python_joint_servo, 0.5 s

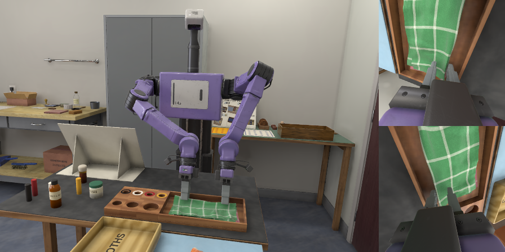R joints 82 -3 64 67 -87 -69 8, 533 72 40, 28 1 -96, 96 3 28, 28. L joints 113 20 18 100 -91 -24 -2, 527 231 40, 28 1 -96, -96 -3 -28, 28. Torso joints 831. Base. Camera 1502 260 533, -96 -18 -20, -19 98 3
right.servo_j([1.423, -0.053, 1.117, 1.171, -1.512, -1.209, 0.132])
right.gripper.move(0.028)
left.servo_j([1.974, 0.351, 0.319, 1.739, -1.582, -0.427, -0.042])
left.gripper.move(0.028)
torso.move(0.831)
base.move(0.000, 0.000, 0.000)

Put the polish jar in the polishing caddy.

right.servo_j([1.556, 0.125, 1.136, 1.383, -1.398, -1.305, 0.345])
left.servo_j([2.215, 0.491, 0.373, 1.914, -1.119, -0.686, -0.368])
